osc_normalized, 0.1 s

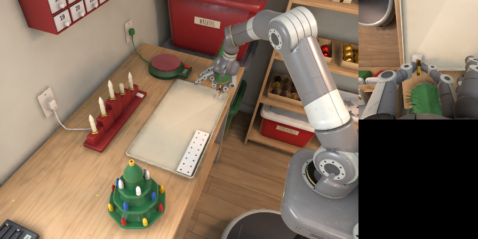R 521 -402 71, 8 0 -100, 100 1 8, 3, tips 0 -14 176, 30 116 164, 0 12 178, -30 116 164. Camera 322 626 896, 26 -65 -72, -92 -40 3

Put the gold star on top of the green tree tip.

[0.011, 0.099, 0.083, 0.000, 0.000, 0.000, 1.00, 0.000, 0.000, 0.000, 0.000, -0.014, 0.008, 0.000, 0.000, 0.000, 0.000, -0.014, 0.007]
